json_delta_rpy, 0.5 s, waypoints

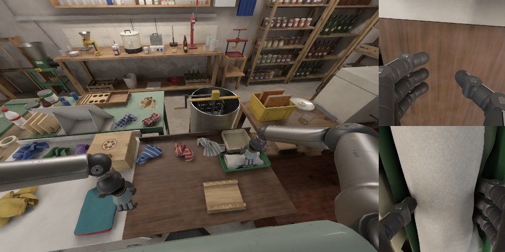R 527 -433 26, 9 -1 -100, -100 -1 -9, 69, tips 0 -43 145, 23 44 146, 0 44 146, -23 43 146. L 333 256 118, 0 0 -100, 100 0 0, 33, tips 0 26 145, 23 -25 147, 0 -25 147, -23 -25 147. Base. Camera 135 -9 818, 68 -8 -73, -11 -99 0

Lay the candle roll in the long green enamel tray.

{"right": {"position": {"x": 0.9, "y": -0.9, "z": -2.0}, "rotation": {"roll": -0.1, "pitch": 0.0, "yaw": 0.0}, "grip": 0.66, "thumb": {"thumb_x": 0.0, "thumb_y": -7.1, "thumb_z": -0.1}, "index": {"index_x": 0.0, "index_y": 7.4, "index_z": 0.0}, "middle": {"middle_x": 0.0, "middle_y": 7.4, "middle_z": 0.0}, "ring": {"ring_x": 0.0, "ring_y": 5.3, "ring_z": 0.0}}, "left": {"position": {"x": -0.1, "y": 0.0, "z": 0.1}, "thumb": {"thumb_x": 0.0, "thumb_y": -0.4, "thumb_z": -0.1}, "index": {"index_x": 0.0, "index_y": 0.4, "index_z": -0.1}, "middle": {"middle_x": 0.0, "middle_y": 0.4, "middle_z": -0.1}, "ring": {"ring_x": 0.0, "ring_y": 0.5, "ring_z": -0.1}}, "base": {"forward": 0.1, "left": -0.1, "turn_left": 0.0}}
